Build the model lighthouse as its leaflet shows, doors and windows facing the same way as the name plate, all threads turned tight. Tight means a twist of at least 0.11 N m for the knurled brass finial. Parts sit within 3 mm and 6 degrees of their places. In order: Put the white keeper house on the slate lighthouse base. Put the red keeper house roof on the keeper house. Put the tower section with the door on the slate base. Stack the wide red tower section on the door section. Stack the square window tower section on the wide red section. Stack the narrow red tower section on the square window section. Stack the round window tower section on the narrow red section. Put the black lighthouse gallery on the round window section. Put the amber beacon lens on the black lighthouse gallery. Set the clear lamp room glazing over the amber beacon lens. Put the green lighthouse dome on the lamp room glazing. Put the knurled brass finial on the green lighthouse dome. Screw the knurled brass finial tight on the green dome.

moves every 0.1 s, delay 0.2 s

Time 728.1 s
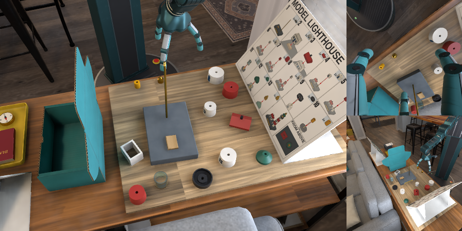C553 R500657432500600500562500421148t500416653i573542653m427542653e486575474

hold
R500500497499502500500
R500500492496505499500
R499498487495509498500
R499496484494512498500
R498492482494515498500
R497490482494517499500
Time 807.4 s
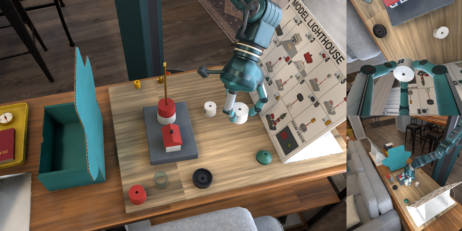C553 R543655370508598484565508576042t500472653i525515652m474515652e530593456

R507522538500517500500
R506522539500517501500
R506522539499517501500
R506522539499517501500
R505521537499516500500
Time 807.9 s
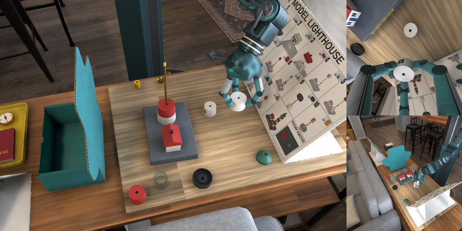C553 R546665388502598482584508554042t500472653i525515652m474515652e533603469

R503520532499513500500
R502520526499510500500
R501519516500507500500
R501517507
R501510502
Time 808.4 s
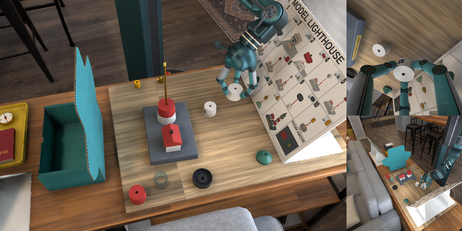C553 R548678409495598479596510526042t500472653i525515652m474515652e534608480

hold
Rm511493496
hold
R500500500
R500504500
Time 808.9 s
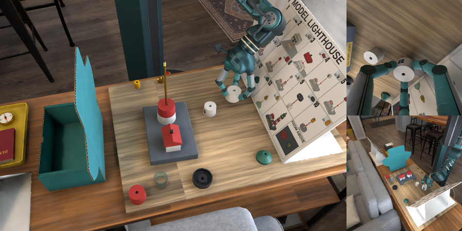C553 R548683411495598480597510523042t500472653i525515652m474515652e534608479

R500508500
R500509500
R500508500
R500506500
R500504500
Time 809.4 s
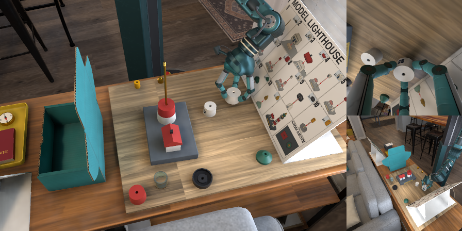C553 R548686411495598480597510523042t500472653i525515652m474515652e535607478

R500502500
R500501500
hold
hold
hold
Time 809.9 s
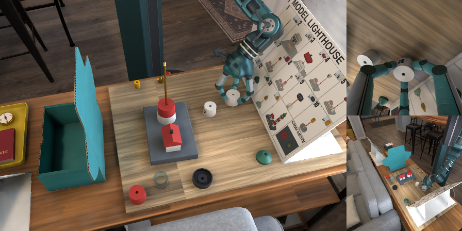C553 R548688411495598480597510523042t500472653i525515652m474515652e536606477

Rt500505498i495497498m506497498
Rt500499500i499500500m501500500
Ri501500500m499500500
Rt500498500i501501500m499501500
Rt500498500i502501500m498501500
Rt500497500i502501500m498501500
Rt500492500i507504500m493504500
Rt500491500i507504500m493504500
hold
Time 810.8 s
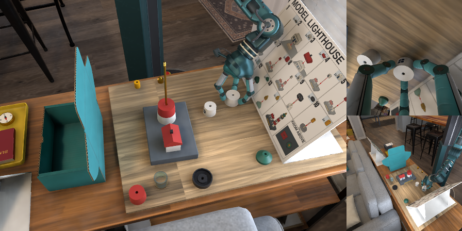C553 R548688411495598480597510523049t500467653i528516653m471517652e536606477

Ri503502500
hold
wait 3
R500493500
R500486500
R500483500
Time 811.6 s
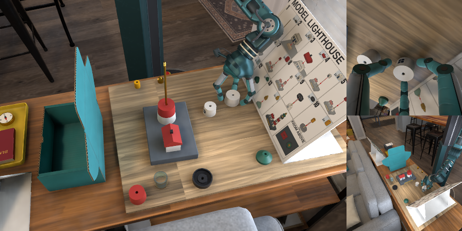C553 R548688411495598480597510523065t500459653i535520653m465520653e536606477

R499483501
R500483500
R500484500
R500490500
hold
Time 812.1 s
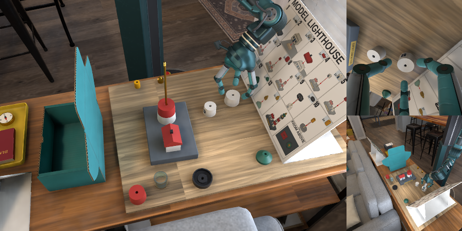C553 R548679411495598480597510523065t500459653i535520653m465520653e534608480

hold
R500499500501504498500t500504500i497498500m503499500
R500498500501507495500t500509500i492496500m507496500
R500497501501510493500t500513500i489494500m511494500
R499497502502512491500t500508500i493496500m507496500
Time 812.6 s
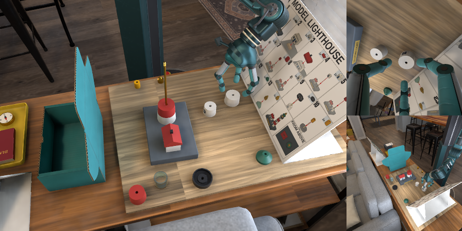C553 R548677411496598480597509521064t500460653i535520653m465520653e533609480

R500497502503513490500t500509497i490494496m510494496
R499497502503514489500t500503500i498499500m502499500
R500496502504515489500t500505499i495497499m505497499
R500496502504515489500t500511496i487492495m513492495
R500497502503515489500t500501500i499500500m501500500
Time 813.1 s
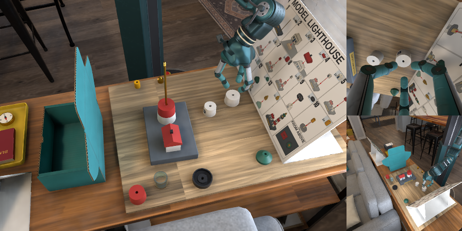C553 R549675412508598484600491499035t500474651i522513651m477513651e531608479

R500498503504514489500t500496502i504502502m497502502
R500497503504514489500
R499497503504515489500t500496501
R500497504504515489500
R500497503504514489500
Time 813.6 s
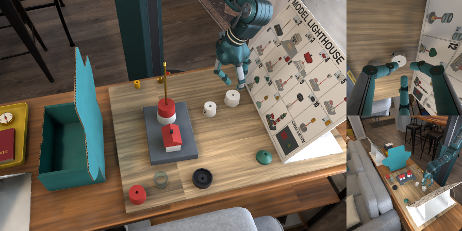C553 R549673413524596486592472471033t500475652i522512652m478512652e527609477

R500497503505514489500
R500498503505514489500
R500499503505514489500
R499500504505513490500
R499502504505511492500
